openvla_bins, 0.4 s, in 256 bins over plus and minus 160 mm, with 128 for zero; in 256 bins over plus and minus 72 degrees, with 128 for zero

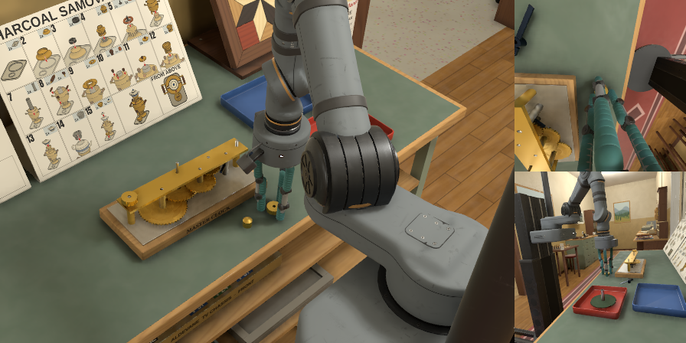R 32 64 1413, -6 74 67, 100 6 2, 33. Base. Camera 1017, 5 -74 -67

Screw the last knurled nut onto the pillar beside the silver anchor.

128 128 128 128 128 128 43 128 128 128
